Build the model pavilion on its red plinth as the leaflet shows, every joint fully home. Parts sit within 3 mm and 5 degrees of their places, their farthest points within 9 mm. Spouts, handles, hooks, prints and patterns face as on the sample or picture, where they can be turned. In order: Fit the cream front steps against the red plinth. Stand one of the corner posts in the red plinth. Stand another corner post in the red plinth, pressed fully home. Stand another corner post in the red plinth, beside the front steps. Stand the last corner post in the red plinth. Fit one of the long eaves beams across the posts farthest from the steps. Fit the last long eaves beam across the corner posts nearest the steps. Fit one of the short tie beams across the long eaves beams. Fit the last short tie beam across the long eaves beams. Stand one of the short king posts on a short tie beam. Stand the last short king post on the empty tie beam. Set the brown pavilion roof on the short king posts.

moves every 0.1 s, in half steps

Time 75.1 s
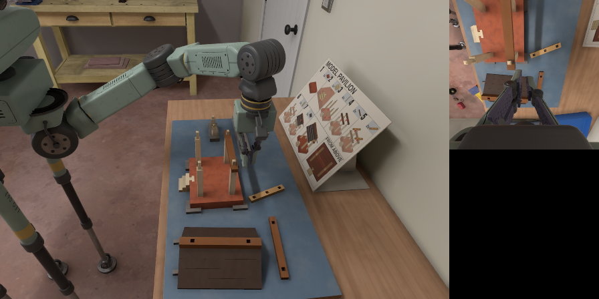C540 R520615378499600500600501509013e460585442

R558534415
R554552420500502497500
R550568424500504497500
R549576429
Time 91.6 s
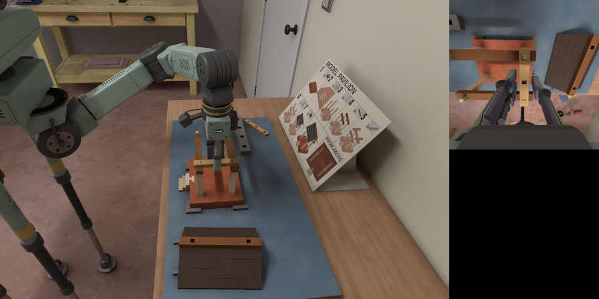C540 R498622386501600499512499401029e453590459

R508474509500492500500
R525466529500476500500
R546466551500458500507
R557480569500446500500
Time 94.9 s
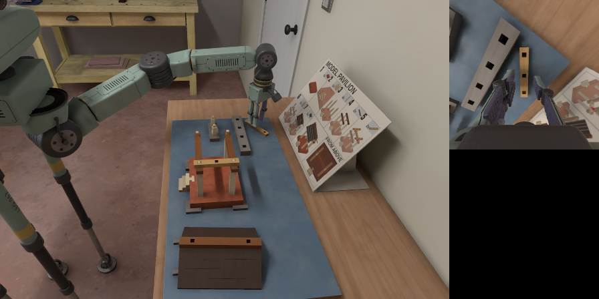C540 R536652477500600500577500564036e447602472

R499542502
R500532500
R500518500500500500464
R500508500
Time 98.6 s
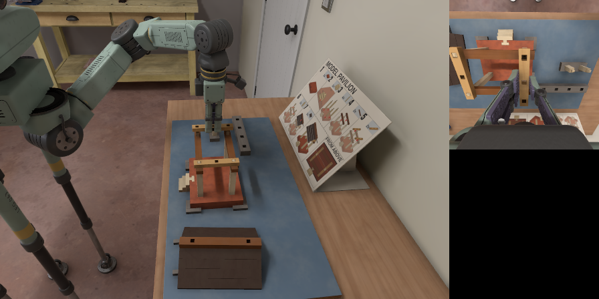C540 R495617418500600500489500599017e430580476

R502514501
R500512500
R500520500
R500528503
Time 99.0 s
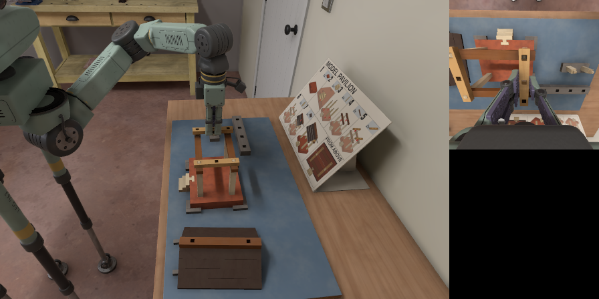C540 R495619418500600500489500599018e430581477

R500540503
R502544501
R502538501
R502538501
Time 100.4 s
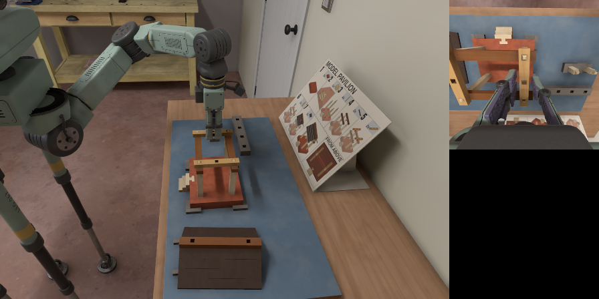C540 R495622418501600500489500599029e429582478

hold
R500486500
R499474504500498497500
R495462522502496488500
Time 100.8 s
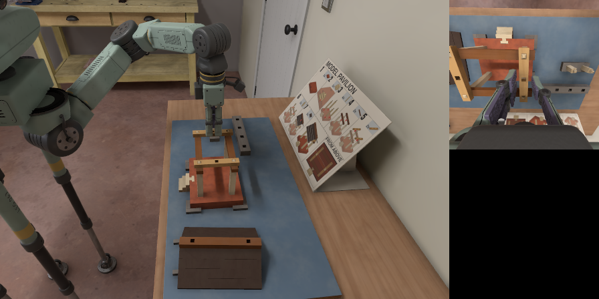C540 R495618419503600500488501599029e429581477

R490460544507494480509
R484478572510492466500
R480506590510490459500
R480534596510488456500
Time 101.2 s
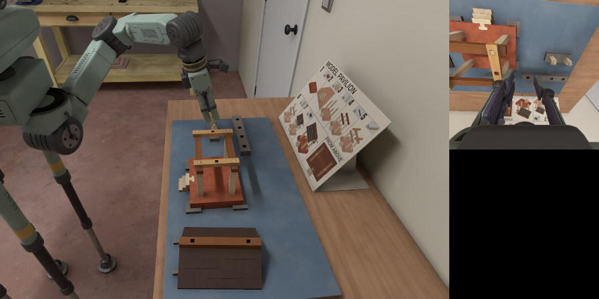C540 R492616435528596507481498598038e412580486

R481554588510488456500e385564560
R481566583508490460500
R482570578506492461500
R485576568507494467500
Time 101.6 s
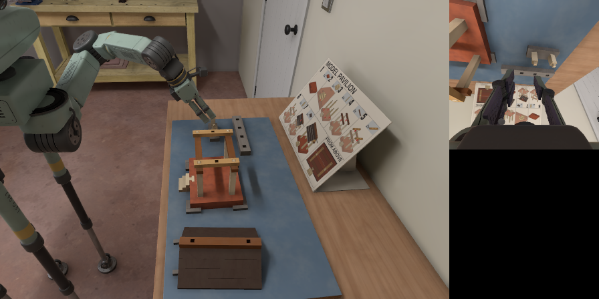C540 R488630453555582515474500596038e388596497

R486576554505494473500
R491558529
R497538510501500496500
R502518501
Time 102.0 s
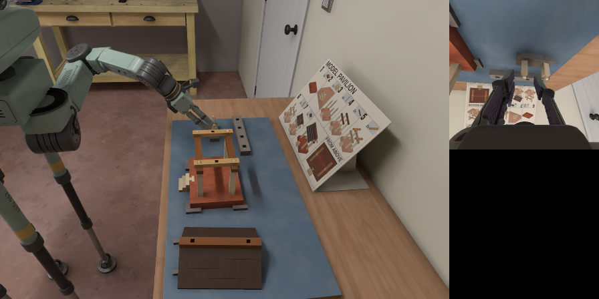C540 R487641458562577517472501596038e376608500

R500510500500500500500
hold
R500502500
R500502500
hold
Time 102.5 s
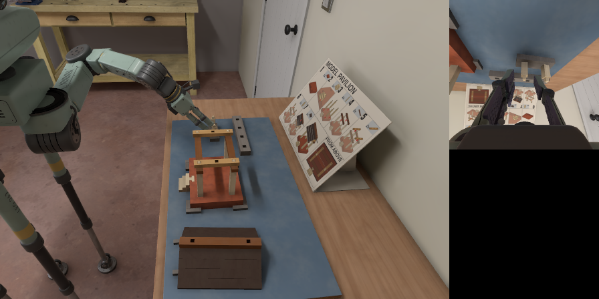C540 R487642458562577517472501596038e376609500

hold
hold
R512516505
R526532509
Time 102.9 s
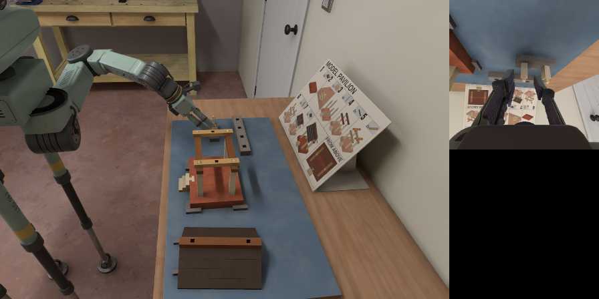C540 R488644459562577517472501596038e377609500

R534540510502500501500
R529538509
R520526507
R512516505500500500462
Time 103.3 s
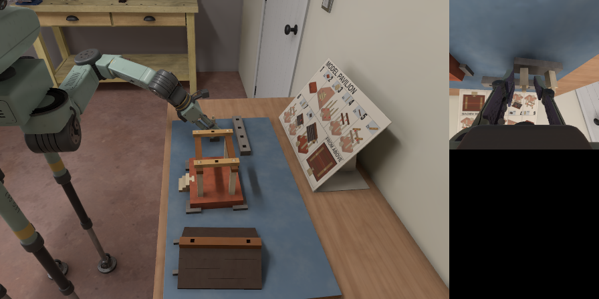C540 R494651460561577518472500596038e382612501

R506508502
R503504500
hold
hold
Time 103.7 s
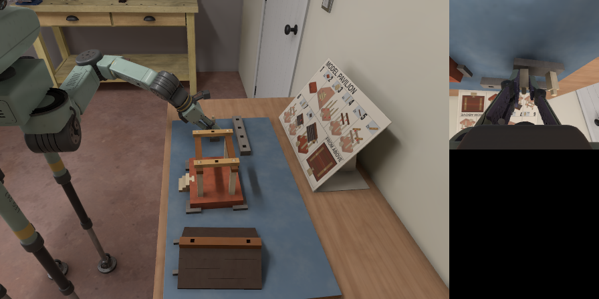C540 R494651460561577518472500596016e383613501

hold
hold
hold
R500488500
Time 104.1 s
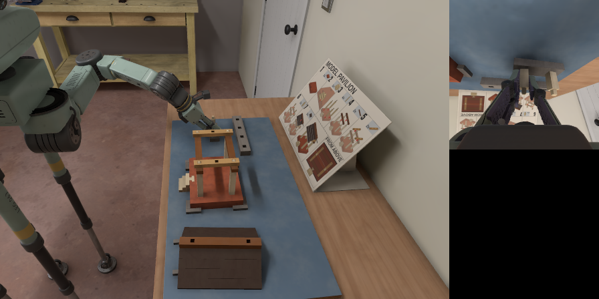C540 R494651460561577518472500596015e383613501

R501472498
R501444490
R501424477
R503416453501502498500
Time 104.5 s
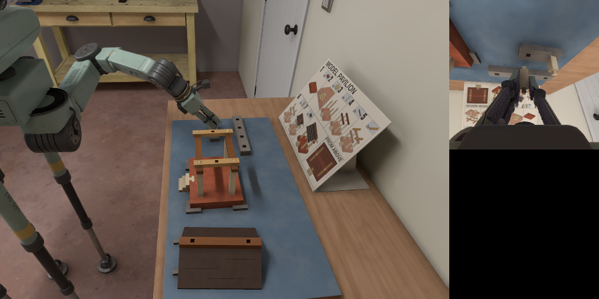C540 R494638457561577518472500596015e385607500

R505420431500504500500
R504426420500506500500
R504426417500506500500
R504428414500506500500
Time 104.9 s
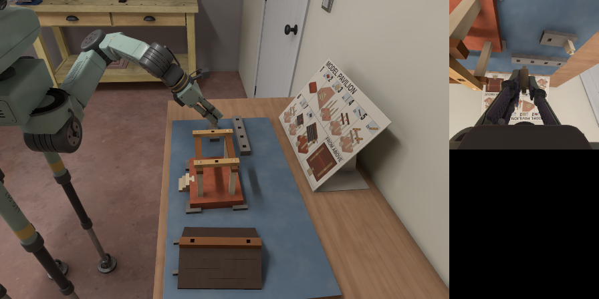C540 R495622440562577516476500597015e395595496

R505430416500506500500
R506436411498506499500e577468470
R506446409498506499500e587482468
R505466400500506500500e600492461
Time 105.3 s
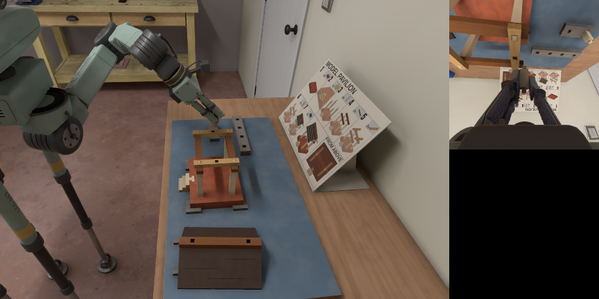C540 R496609421563577513480500598015e411586489

R505486394500506500500e594484453
R506498393500508500500e593488447
R506500396500508500500e590492442
R505500397498508499500e578486437
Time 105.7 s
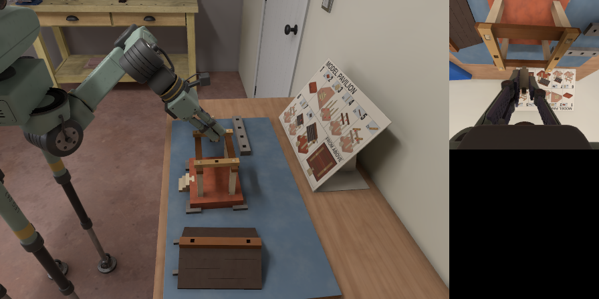C540 R497609398563577510485500599015e431584478

R504502407498506499500e558476439
R503504434e536482457
R501508467
R501506490500502500500
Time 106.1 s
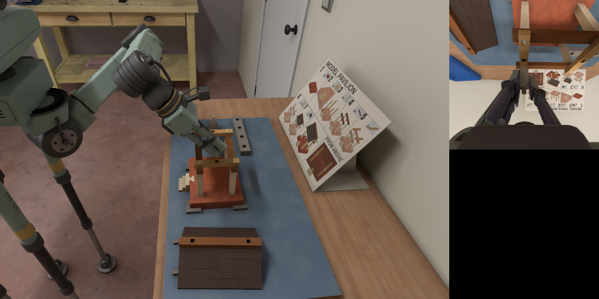C540 R497610386564577508487500599015e440580468

R500504497
R500506500
R500506500
R500504500
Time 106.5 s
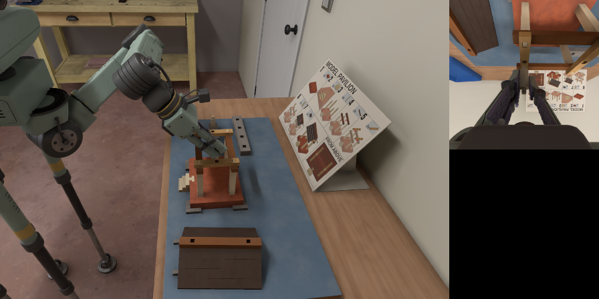C540 R497611386564577508488500599015e440580468

R500502500
hold
hold
R499506502498502499500
R499512502497502500500
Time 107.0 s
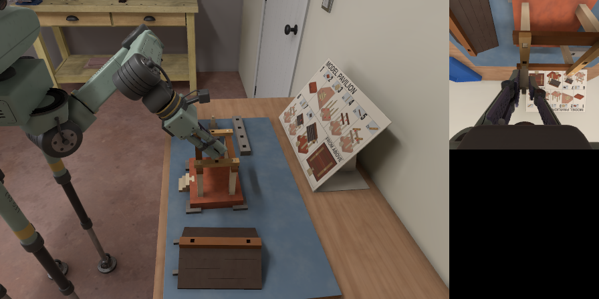C540 R497611386564577507488500599015e440581468

R500514503
R502514501
R500518500
R500524500
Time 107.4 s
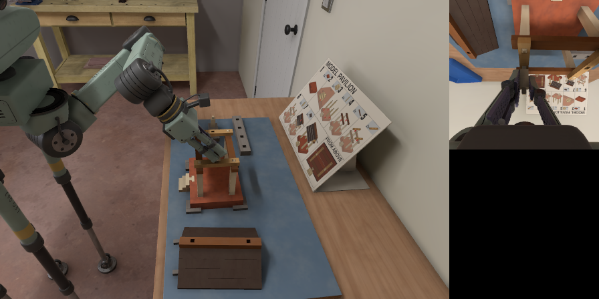C540 R497614386564577506489501599015e440582469

R502532501499500504500
R503538503501500508500
R503538503501500508500
R503536503501500508500
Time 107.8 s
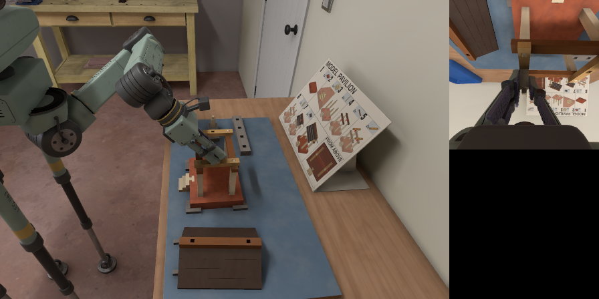C540 R497616386564577506489501599015e440583470

hold
hold
R502520501500500503500
R502506501500500500500
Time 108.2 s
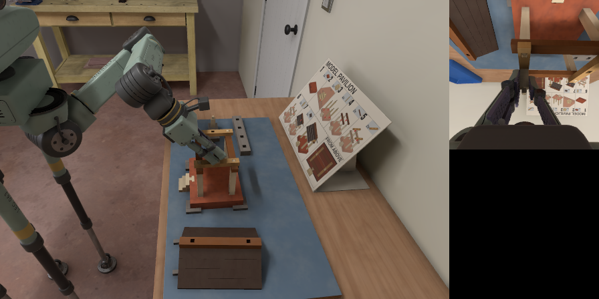C540 R497616386564577506489501599015e440583470

R502502501
R502502501500500500512
R502500501
hold
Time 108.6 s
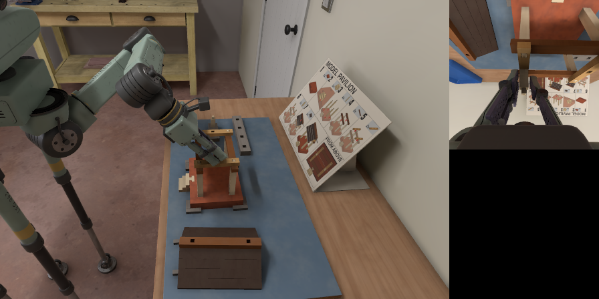C540 R497616386564577506489501599025e440583470

R500498500
hold
hold
hold
R500488500
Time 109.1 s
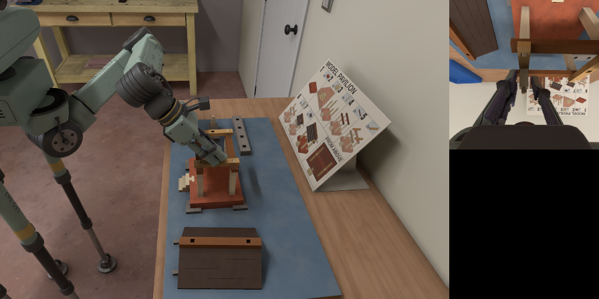C540 R497616386564577506489501599027e440583470

R499472502
R498446506
R498430514
R494440542500502500500
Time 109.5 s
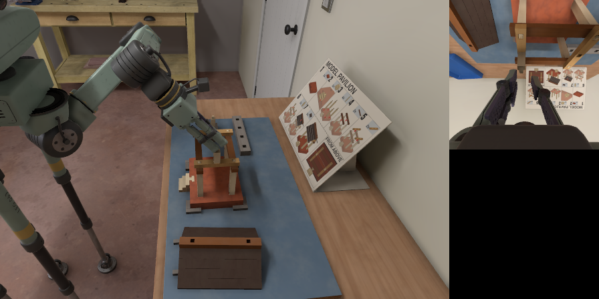C540 R497604389564577506489501599027e438579470

R490464572500504500511
R487484593500506500500e448548569
R487496603500508500500e443564572
R486506608502506501500e438568568
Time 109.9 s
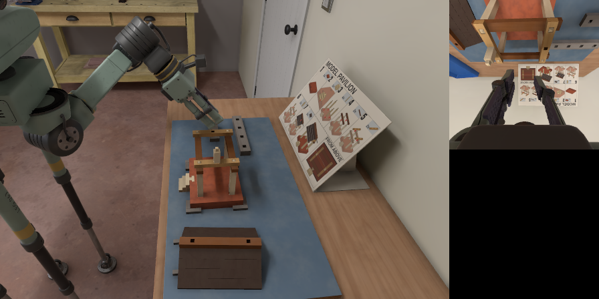C540 R494601409564577502494502600038e427588483

R485516605502506501500
R485530599502506501500
R486546595502506501500
R487556593500504500500
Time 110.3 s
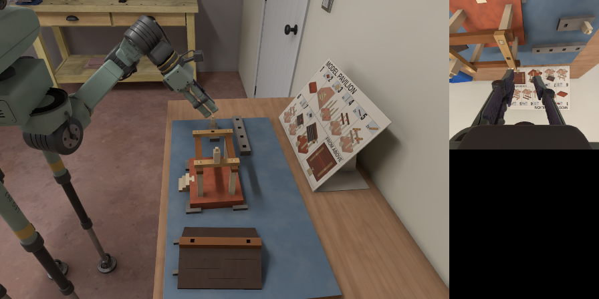C540 R491608430564577500499501600038e412604495

R486560592500504500500
R487560591502506501500
R487560591502506501500
R486562595500504500500
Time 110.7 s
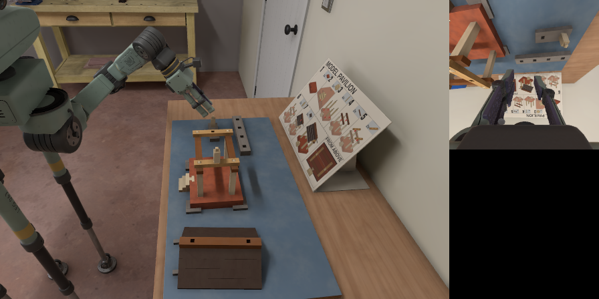C540 R489621450564577497503501600038e396624500

R486562592500504500500
R485558589502506501500
R487558588502506501500
R487558578e453568484
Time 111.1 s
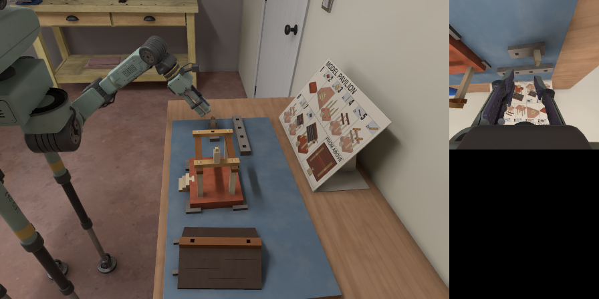C540 R486634469564577494507501600038e382640499

R491554560500502500500
R495540535
R498520514
R499508502
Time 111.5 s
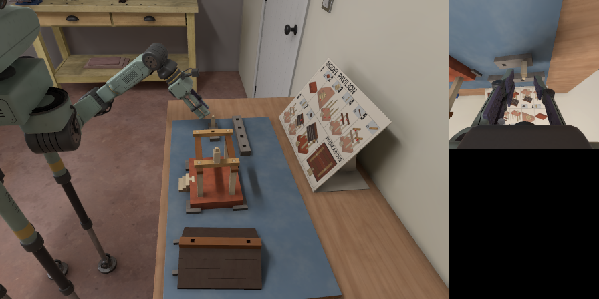C540 R485641476563577494508501600038e377649497

R501506498
hold
R500502500
hold
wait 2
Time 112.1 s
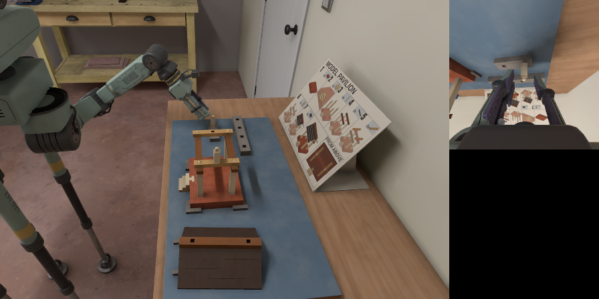C540 R485642475563577494508501600038e376650496

R513516497503502500500
R525530498
R534538497
R531536497
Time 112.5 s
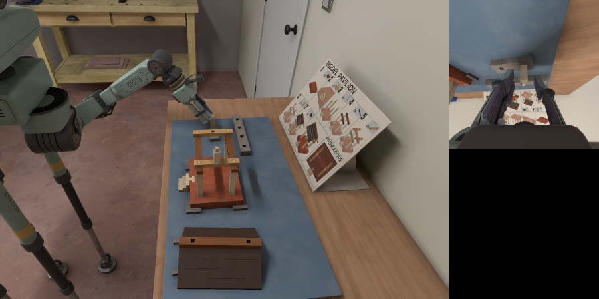C540 R489647475563577494509500600038e379652496

R521528497
R514518499501500498462
R507508501
hold
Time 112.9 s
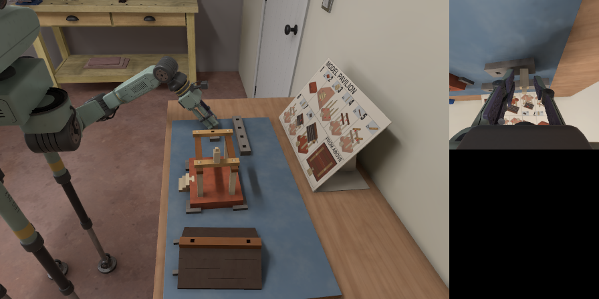C540 R493651475564577495509499600035e380654495

hold
hold
hold
hold
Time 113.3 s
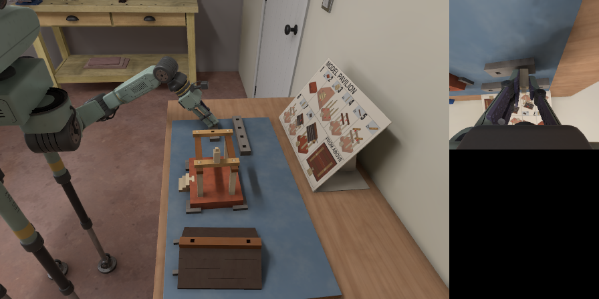C540 R493651475564577495509499600016e380654495

hold
hold
R500488500
R499472494
